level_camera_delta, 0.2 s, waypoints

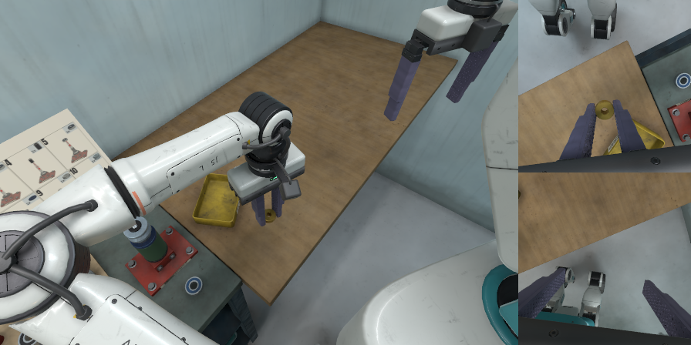R 290 342 428, 0 100 0, 95 0 31, 128. L -8 515 299, -1 100 -1, -86 -1 -52, 29. Base. Camera 658, -4 78 63, 100 6 0

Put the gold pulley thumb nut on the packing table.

R500500500 L523546503501521499471 B500500500
